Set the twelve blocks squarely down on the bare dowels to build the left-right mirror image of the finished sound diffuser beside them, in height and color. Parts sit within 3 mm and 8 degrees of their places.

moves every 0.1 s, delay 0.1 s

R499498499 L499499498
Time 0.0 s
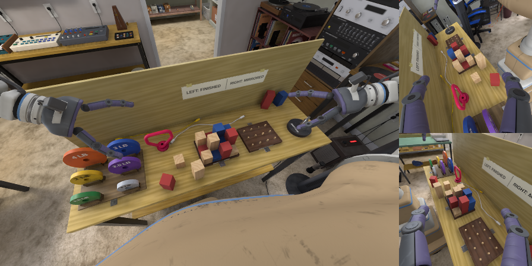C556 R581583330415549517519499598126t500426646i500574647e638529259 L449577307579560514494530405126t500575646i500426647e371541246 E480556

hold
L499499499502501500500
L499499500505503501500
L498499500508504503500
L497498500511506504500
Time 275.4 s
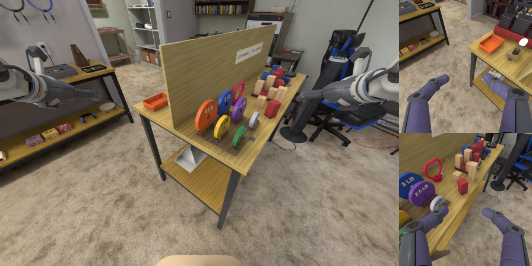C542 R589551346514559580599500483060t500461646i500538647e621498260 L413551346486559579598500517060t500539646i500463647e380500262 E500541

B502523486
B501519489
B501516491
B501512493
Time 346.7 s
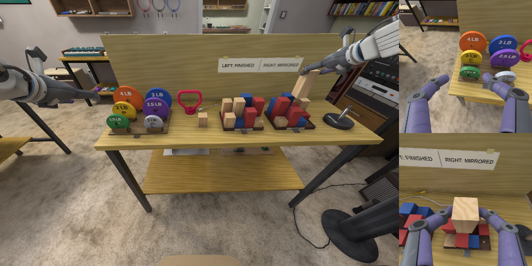C542 R611546390497560580600500504037t500473646i500527647e615511278 L413551346486559579598500517060t500539646i500463647e379500261 E500541

R519506503
R508503501
hold
hold
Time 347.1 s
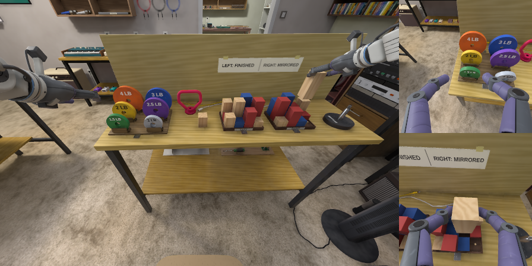C542 R618548392497559581600501503037t500473646i500527647e615514279 L413551346486559579598500517060t500539646i500463647e379500261 E500541

hold
hold
hold
R498498498
R497498498
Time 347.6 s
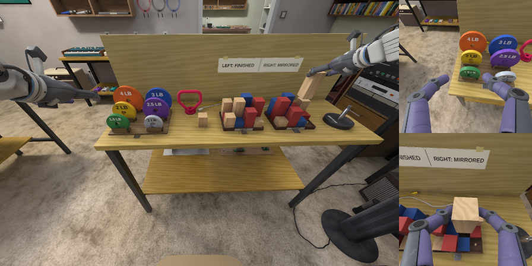C542 R618548392497559581600501503037t500473646i500527647e615514279 L413551346486559579598500517060t500539646i500463647e379500261 E500541

hold
hold
hold
R500503498t500515495i500478492
R501508497499500499500t500523492i500467486
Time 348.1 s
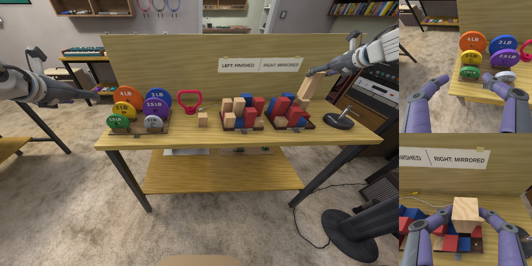C542 R618548392497559581600501503037t500473646i500527647e615514279 L413551346486559579598500517060t500539646i500463647e379500261 E500541

R502514498t500524491i500466485
R501518499500500500500t500524491i500465485
R500521499i500466485
R500521498
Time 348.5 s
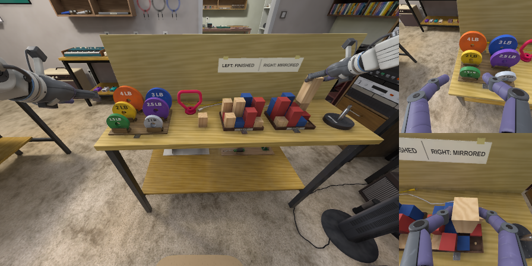C542 R618555392498560580600500503036t500474645i500526646e617516279 L413551346486559579598500517060t500539646i500463647e379500261 E500541

R499520498
R500521498
R499519499
R500518499
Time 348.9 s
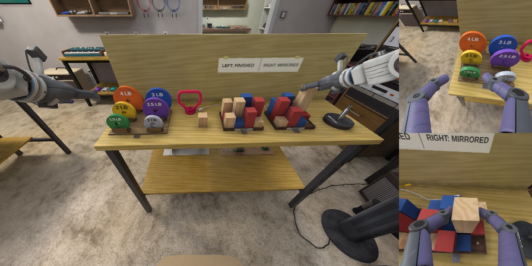C542 R618565392497560580600500503036t500474645i500526646e620521279 L413551346486559579598500517060t500539646i500463647e379500261 E500541

R500514498
R500508498
R499503498
hold
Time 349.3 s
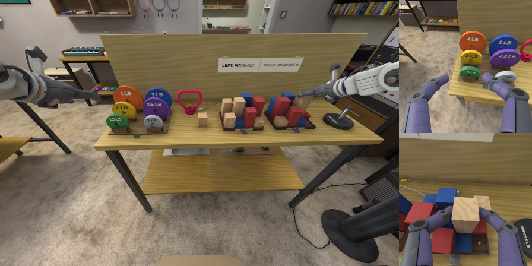C542 R619571392497560580600500503036t500474645i500526646e621525279 L413551346486559579598500517060t500539646i500463647e379500261 E500541

hold
hold
R499503500
R499508500
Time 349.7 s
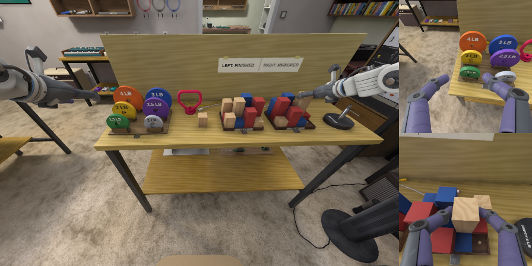C542 R618572392498559580600500503036t500474645i500526646e621525279 L413551346486559579598500517060t500539646i500463647e379500261 E500541

R499509500
R500507499
R500506498
R501507498
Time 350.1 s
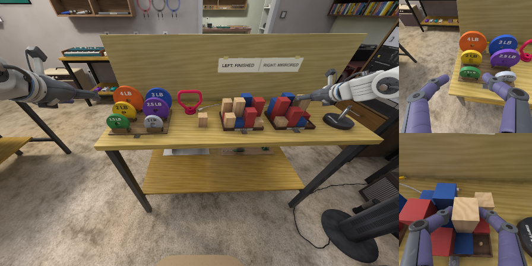C542 R618576392497559581600500503036t500474645i500526646e621527280 L413551346486559579598500517060t500539646i500463647e379500261 E500541

hold
hold
hold
hold
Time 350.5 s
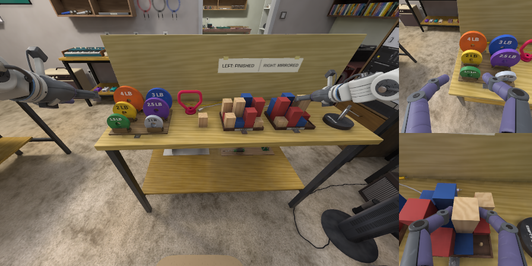C542 R619576393497558581600500503036t500474645i500526646e621528280 L413551346486559579598500517060t500539646i500463647e380501262 E500541

R500503498t500518494i500473490
R500500498t500506499i500490498
R500499499t500499500i500501500
R500497499t500497500i500503500
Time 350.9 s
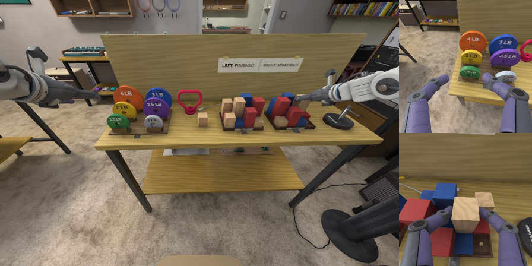C542 R618576393497559581600500503037t500473646i500527646e621527280 L413551346486559579598500517060t500539646i500463647e379500262 E500541

R499491498t500497500i500504500
R499485497
R498482496
R499484497t500499500
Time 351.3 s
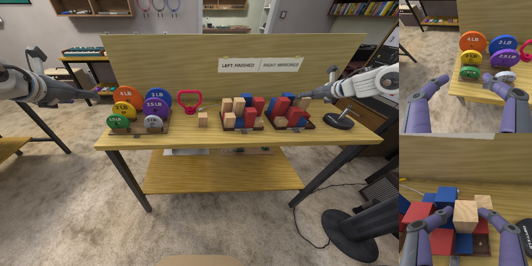C542 R618572392497559580600500503044t500470646i500530646e621525279 L413551346486559579598500517060t500539646i500463647e379500261 E500541

R499490498t500498500i500501500
hold
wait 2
Rt500504500i500495500
hold
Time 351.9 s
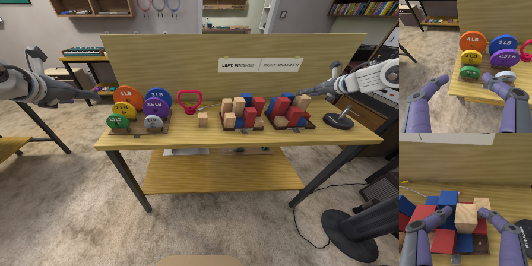C542 R618569392497560580600500503047t500468646i500531646e620523279 L413551346486559579598500517060t500539646i500463647e379500261 E500541

Rt500504500
Rt500504500i500495500
Rt500504500i500496500
Rt500504500i500496500
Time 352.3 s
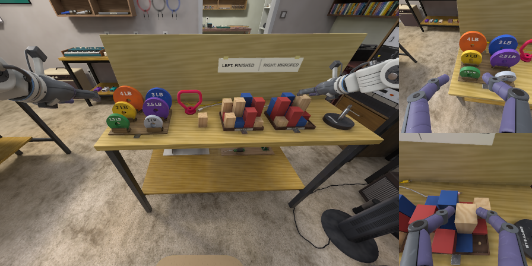C542 R618569392497560580600500503037t500473646i500526646e620523279 L413551346486559579598500517060t500539646i500463647e379500261 E500541

Rt500504500i500496500
Rt500504500i500496500
Rt500504500i500496500
Rt500504500i500496500
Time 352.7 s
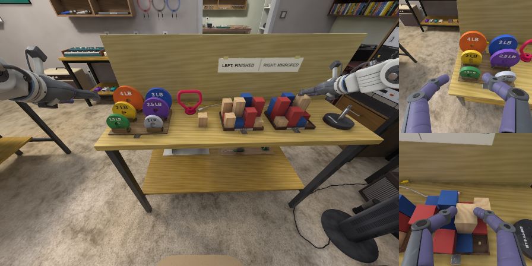C542 R618569392497560580600500503027t500478646i500521646e620524279 L413551346486559579598500517060t500539646i500463647e379500261 E500541

Rt500504500i500496500
Rt500504500i500496500
Rt500504500i500496500
Rt500504500i500496500
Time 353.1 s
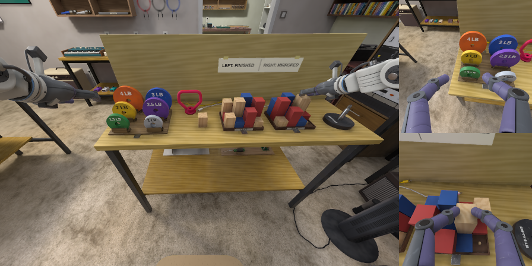C542 R618569392497560580600500503019t500482646i500517646e620524279 L413551346486559579598500517060t500539646i500463647e379500261 E500541

Rt500504500i500496500
Rt500504500i500501500
Rt500504500
Rt500504500
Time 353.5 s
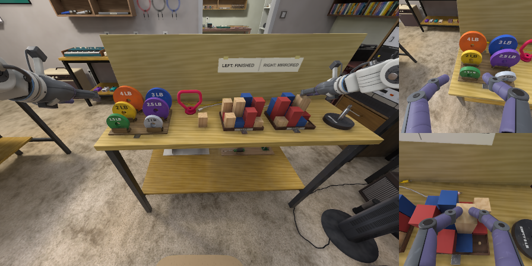C542 R618569392497560580600500503009t500488646i500513646e620524279 L413551346486559579598500517060t500539646i500463647e379500261 E500541

Rt500504500
Rt500504500
Rt500501500i500499500
Rt500505497i500489496
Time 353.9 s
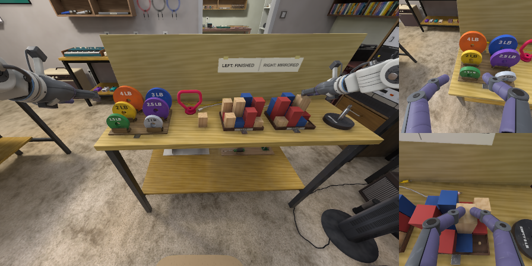C542 R618569392497560580600500503006t500493646i500515646e620524279 L413551346486559579598500517060t500539646i500463647e379500261 E500541

Rt500502500i500496500
Ri500497501
Ri500499502
Ri500496501
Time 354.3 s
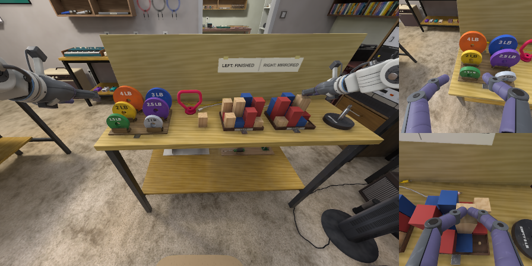C542 R618569392497560580600500503000t500495645i500511646e620524279 L413551346486559579598500517060t500539646i500463647e379500261 E500541

R500499499i500495500
R500502499501501500500i500494499
R501506498t500510495i500484492
R501510497t500520489i500472483
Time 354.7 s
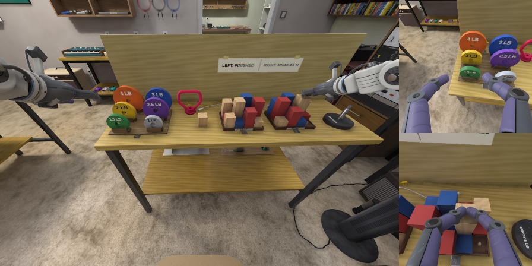C542 R618570392498559581600500502000t500494646i500508647e621524279 L413551346486559579598500517060t500539646i500463647e379500261 E500541

R502515497t500526483i500464474
R503519498t500525484
R503523498t500524485i500465476
R503526497
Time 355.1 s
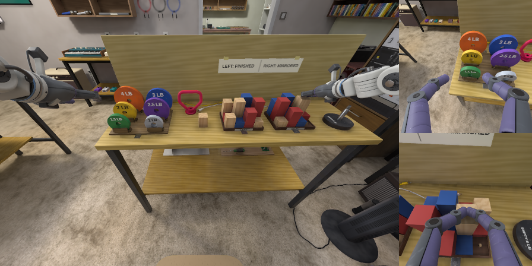C541 R619571393498556583600500502000t500497644i500507646e622526279 L413551346486559579598500517060t500539646i500463647e380501263 E500541

R503526497
R504523496496500499500
R504523496
hold
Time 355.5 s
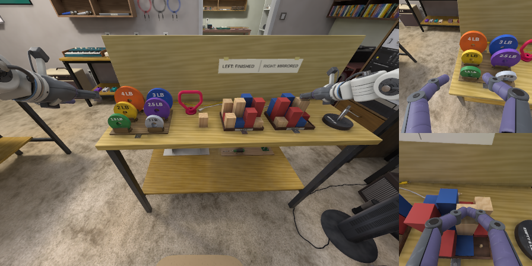C541 R619572393498555583600500503000t500497644i500507646e623527280 L413551347486559579598500517060t500539646i500463647e381501263 E500541

hold
R504522497
R504521496e497500503
hold
hold
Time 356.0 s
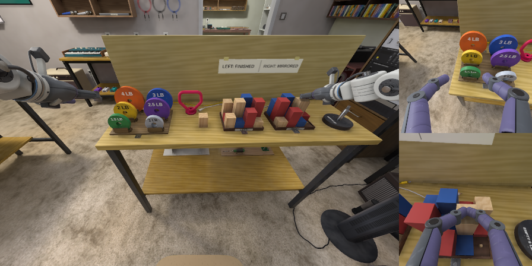C541 R619573393498555583600500503000t500497645i500507646e623527280 L413551347486559579598500517060t500539646i500463647e381501263 E500541

hold
hold
R503513497t500519488i500470480
R502506498t500498498i500492494
R501501499t500479502i500521501
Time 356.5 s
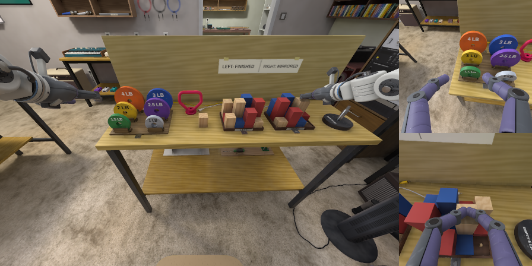C541 R619573393498556583600500503000t500497645i500506646e623526280 L413552347486559579598500517060t500539646i500463647e381501263 E500541

R500498498t500466502i500532501
R498495498t500465502i500531502
R496494498t500471500i500525500
R490491498t500492500i500510500
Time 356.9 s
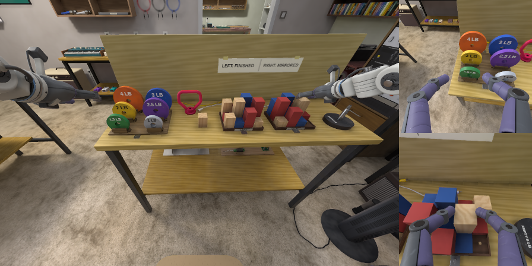C542 R618572392498559581600500502036t500473646i500526646e621524279 L413551346486559579598500517060t500539646i500463647e379501262 E500541

R482490497t500501500i500502500
R469491496
R457494496501500500500t500503500
R449496496
